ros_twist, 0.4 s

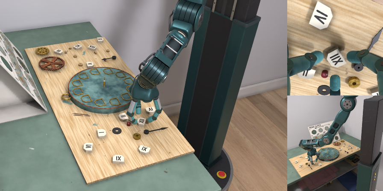R 449 81 41, 0 0 -100, 47 88 0, 44, tips 0 -31 152, 26 15 152, -26 15 152. Base. Camera 1219 749 889, -61 -53 -60, -70 71 9

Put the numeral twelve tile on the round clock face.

twist: {linear: {x: 0.000, y: -0.002, z: -0.029}, angular: {x: 0.00, y: 0.00, z: 0.00}}
gripper: {position: 0.030}
thumb: {thumb_x: 0.000, thumb_y: 0.018, thumb_z: 0.000}
index: {index_x: -0.013, index_y: -0.007, index_z: 0.000}
middle: {middle_x: 0.013, middle_y: -0.007, middle_z: 0.000}
cmd_vel: {linear: {x: 0.000, y: 0.000}, angular: {z: 0.000}}
